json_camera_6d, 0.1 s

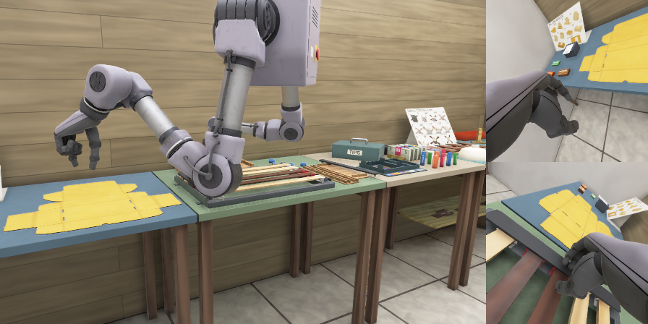R -185 70 1514, 1 97 24, -87 13 -47, 33, tips 15 21 124, 22 69 123, 5 69 124, -11 40 66, -27 37 59. L -396 3 893, -1 97 23, 96 7 -28, 26, tips 15 -18 124, 23 -75 125, 5 -43 74, -11 -40 66, -27 -38 59. Base. Camera 462, 0 -98 -22
{"right": {"position": [-0.185, 0.070, 1.514], "rotation": [0.485, 0.205, -0.850, -0.874, 0.130, -0.468], "gripper": 0.033, "thumb": [0.015, 0.021, 0.124], "index": [0.022, 0.069, 0.123], "middle": [0.005, 0.069, 0.124], "ring": [-0.011, 0.040, 0.066], "little": [-0.027, 0.037, 0.059]}, "left": {"position": [-0.396, 0.003, 0.893], "rotation": [0.290, -0.214, 0.933, 0.957, 0.074, -0.280], "gripper": 0.026, "thumb": [0.015, -0.018, 0.124], "index": [0.023, -0.075, 0.125], "middle": [0.005, -0.043, 0.074], "ring": [-0.011, -0.040, 0.066], "little": [-0.027, -0.038, 0.059]}, "base": [0.000, 0.000, 0.000]}

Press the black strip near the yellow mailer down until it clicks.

{"right": {"position": [-0.175, 0.086, 1.519], "rotation": [0.483, 0.204, -0.852, -0.874, 0.172, -0.454], "gripper": 0.042, "thumb": [0.015, 0.020, 0.124], "index": [0.023, 0.079, 0.127], "middle": [0.005, 0.077, 0.127], "ring": [-0.011, 0.040, 0.066], "little": [-0.027, 0.038, 0.059]}, "left": {"position": [-0.394, 0.003, 0.891], "rotation": [0.290, -0.213, 0.933, 0.957, 0.072, -0.280], "gripper": 0.026, "thumb": [0.014, -0.019, 0.124], "index": [0.023, -0.075, 0.125], "middle": [0.005, -0.043, 0.074], "ring": [-0.011, -0.040, 0.066], "little": [-0.027, -0.038, 0.059]}, "base": [0.000, 0.000, 0.000]}
